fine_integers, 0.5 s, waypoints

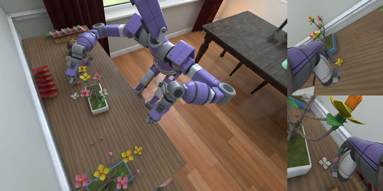R 602 -241 94, 20 10 -97, 86 46 23, 5, tips 18 33 106, 18 61 108, 6 44 65, -10 42 58. L 441 324 192, 0 0 -100, -100 -4 0, 9, tips 17 -30 106, 18 -64 107, 7 -43 74, -10 -41 66. Base. Camera 769 477 923, -45 -34 -83, -71 69 11
60174,-24135,9416,15425,25804,2939,464,1772,3279,10605,1805,6075,10781,624,4411,6511,-1012,4195,5776,44124,32400,19215,-22687,21690,22,874,1707,-3004,10599,1758,-6442,10747,673,-4313,7364,-987,-4072,6560,0,0,0

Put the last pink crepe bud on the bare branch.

62287,-23403,20416,17751,24086,2772,232,1769,3434,10501,1883,5777,10610,624,4418,6810,-1012,4090,6080,44059,32366,19208,-22696,21678,31,912,1710,-2901,10652,1731,-6462,10812,670,-4315,7285,-986,-4072,6569,26,29,-9
